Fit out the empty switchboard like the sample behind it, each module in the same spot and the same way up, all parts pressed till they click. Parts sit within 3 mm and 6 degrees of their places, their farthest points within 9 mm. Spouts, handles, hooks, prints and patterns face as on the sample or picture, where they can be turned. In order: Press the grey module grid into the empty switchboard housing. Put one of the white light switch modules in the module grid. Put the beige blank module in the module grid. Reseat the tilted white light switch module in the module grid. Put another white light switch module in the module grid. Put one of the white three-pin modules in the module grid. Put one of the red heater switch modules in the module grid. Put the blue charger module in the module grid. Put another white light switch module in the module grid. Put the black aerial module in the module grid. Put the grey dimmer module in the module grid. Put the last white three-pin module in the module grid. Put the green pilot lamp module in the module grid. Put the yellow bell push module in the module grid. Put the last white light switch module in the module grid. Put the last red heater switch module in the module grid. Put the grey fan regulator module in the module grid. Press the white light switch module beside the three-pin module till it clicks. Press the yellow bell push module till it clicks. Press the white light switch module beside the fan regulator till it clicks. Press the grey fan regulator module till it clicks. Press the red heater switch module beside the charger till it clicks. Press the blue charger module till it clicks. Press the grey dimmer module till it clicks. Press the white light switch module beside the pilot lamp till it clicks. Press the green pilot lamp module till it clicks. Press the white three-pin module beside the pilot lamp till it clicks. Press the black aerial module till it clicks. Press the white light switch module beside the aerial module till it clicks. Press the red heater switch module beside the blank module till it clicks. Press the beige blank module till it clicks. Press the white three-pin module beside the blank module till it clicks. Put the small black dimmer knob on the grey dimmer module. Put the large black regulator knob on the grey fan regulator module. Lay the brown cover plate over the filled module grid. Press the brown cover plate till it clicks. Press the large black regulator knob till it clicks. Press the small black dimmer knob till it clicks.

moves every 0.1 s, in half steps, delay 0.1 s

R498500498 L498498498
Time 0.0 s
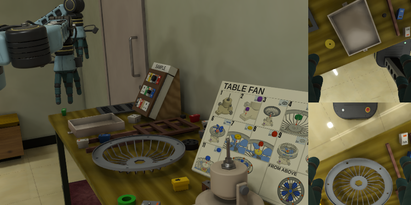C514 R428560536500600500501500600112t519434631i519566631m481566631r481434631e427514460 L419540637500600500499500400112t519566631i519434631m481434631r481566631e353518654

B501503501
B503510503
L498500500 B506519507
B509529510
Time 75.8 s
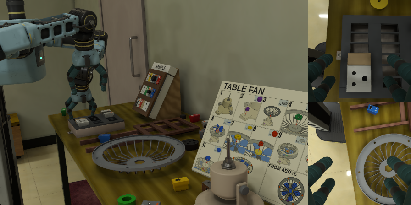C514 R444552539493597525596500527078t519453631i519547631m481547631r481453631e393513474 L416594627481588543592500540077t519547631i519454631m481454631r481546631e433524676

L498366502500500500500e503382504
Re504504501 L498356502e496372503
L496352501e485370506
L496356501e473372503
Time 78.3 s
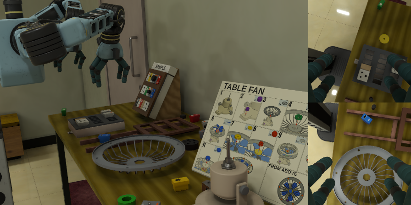C514 R463551555485597521581500559078t519453631i519547631m481547631r481453631e442513477 L406546627467588534572500569077t519547631i519454631m481453631r481547631e395482678

B499472579
B499474577
B499476572
B498477565
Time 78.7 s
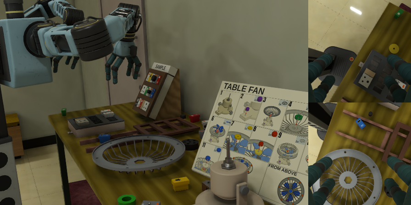C514 R472551569480597517565500576078t519453631i519547631m481547631r481453631e469513488 L400546626460588526554500584077t519547631i519454631m481453631r481547631e377482673

B498480557
B499483548
B499487538
B499491527
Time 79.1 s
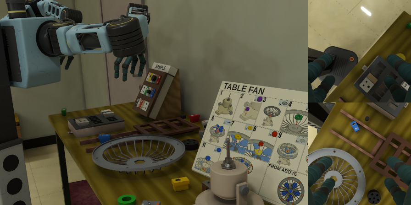C514 R476551579478597514552500585078t519453631i519547631m481547631r481453631e485513498 L396546624457588519540500592077t519547631i519454631m481453631r481547631e367482668

B500495515
hold
hold
hold
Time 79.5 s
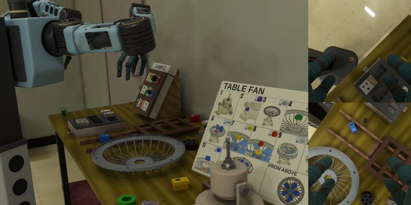C514 R477551582477597513549500587078t519453631i519547631m481547631r481453631e488513500 L395546624456588517536500593077t519547631i519454631m481453631r481547631e365482667

hold
R498502498 L498502500
R498510500e502512502 L498510500e500512500
R496524499e502526502 L496524499e500526500
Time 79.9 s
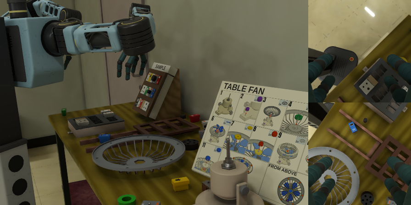C514 R477552582477597513549500587078t519453631i519547631m481547631r481453631e488514500 L395546624456588517536500593077t519547631i519454631m481453631r481547631e365483666

R496540499e502542502 L496542499e500542500
R496554499e500550500 L496556499e502554500
R498564500e500556500 L498566500e504560501
R498564500e500556500 L498564500e504562501
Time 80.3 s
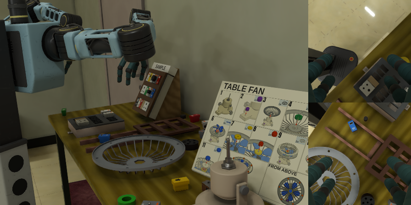C514 R476559582477597513549500587078t519453631i519547631m481547631r481453631e488521500 L395553624456588517536500593077t519547631i519454631m481453631r481547631e366490667

R498560500e500556500 L498560500e502558500
R496554499e500556500 L496556499e500556500
R496552499e500556500 L496554499e500556500
R496554499e500556500 L496554499e500556500
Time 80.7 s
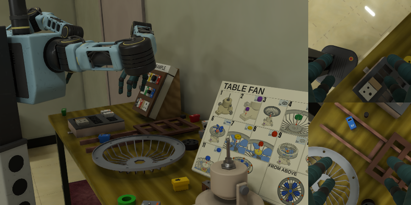C514 R477569582477597513549500587078t519453631i519547631m481547631r481453631e488531500 L395564624456588517536500593077t519547631i519454631m481453631r481547631e366500667

R498554500e500556500 L496554499e500556500
R498552500e502554500 L498554500e500556500
R498554500e500556500 L498556500e500556500
R496554499e500556500 L498554500e500556500
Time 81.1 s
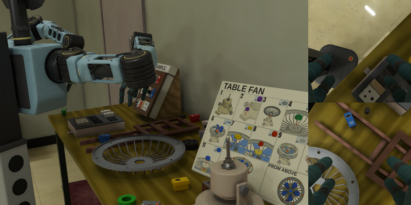C514 R477578582477597513549500587078t519453631i519547631m481547631r481453631e488540500 L395573624456588517536500593077t519547631i519454631m481453631r481547631e366509667

R496550499e502556502 L496550499e500554500
R498540500e502552502 L496540499e498548500
R498524500e502538502 L496526499e498534500
Le498518498
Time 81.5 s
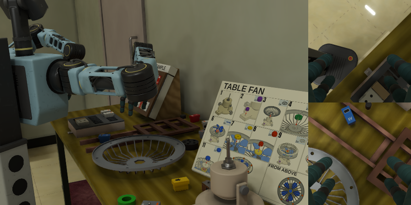C514 R477586582477597513549500587078t519453631i519547631m481547631r481453631e488549500 L395581624456588517536500593077t519547631i519454631m481453631r481547631e365517667

hold
hold
hold
R500500502500502500500t500501500i500499500m500499500r500501500
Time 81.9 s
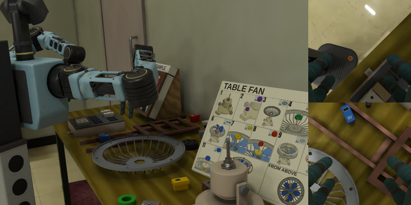C514 R477587582477597513549500587078t519453631i519547631m481547631r481453631e488550500 L395582624456588517536500593077t519547631i519454631m481453631r481547631e365518666

R512494516500514500500t500512500i500488500m500488500r500512500
R530488534502530502500
R554490562503552504500t500512500i500488500m500488500r500512500 L498500500
R576496583505572505500t500512500i500488500m500488500r500512500
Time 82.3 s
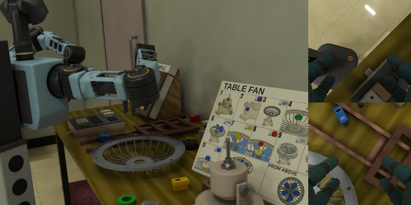C514 R481586587478596516561500579056t519465631i519536631m481536631r481464631e490549503 L395582624456588517536500593077t519547631i519454631m481453631r481547631e365518666

R592506597507586505500t500502500i500497500m500497500r500503500
R601512606510596503500t500508498i500488498m500488498r500512498
R607518607512600504500t500502500i500498500m500498500r500502500
R609522607512600502500t500509499i500488498m500488498r500512498
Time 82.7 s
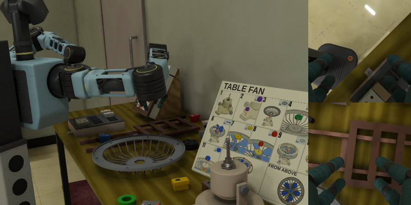C514 R498587604487595529592501539038t519473630i519527631m481527630r481473630e496548513 L395582624456588517536500593077t519547631i519454631m481453631r481547631e365518666

R609526607514602500500t500499500i500500501m500500501r500500501
R609528607513602496500t500506499i500489498m500490498r500511498
R609530605513604494500t500498501i500503501m500503501r500497501e523500590
R607532605513604494500e521498604
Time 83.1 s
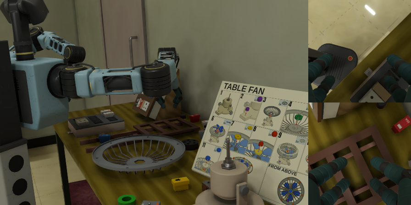C514 R517592622506593537598501482028t519477630i519521630m481521630r481479630e501549527 L395582624456588517536500593077t519547631i519454631m481453631r481547631e365518666

R608534603513602492500
R604538600511600489500
R593540589509592489500i500501500
R579540577508580489500
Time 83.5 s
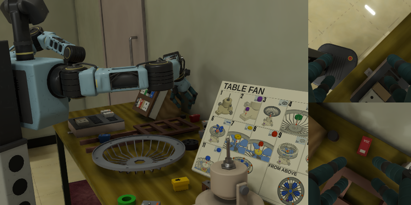C514 R535599639529591531573500432036t519474631i519526631m481526631r481474631e502549547 L395582624456588517536500593077t519547631i519454631m481453631r481547631e365518666

R557540556507560491500
R536538537505540493500
R518526518503522494500
hold
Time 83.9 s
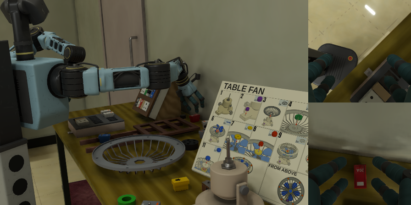C514 R543605646539589524552500414036t519474631i519526631m481526631r481474631e500552559 L395582624456588517536500593077t519547631i519454631m481453631r481547631e365518666

R500504502
R498500500
hold
hold
R500504498500494500500
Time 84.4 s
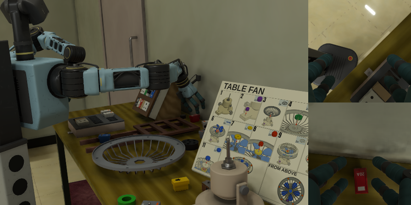C514 R544606646541588523551500414036t519474631i519526631m481526631r481474631e500552560 L395582624456588517536500593077t519547631i519454631m481453631r481547631e365518666

R500512498502488500500
R500520498502488500500
R500526498
R498520498
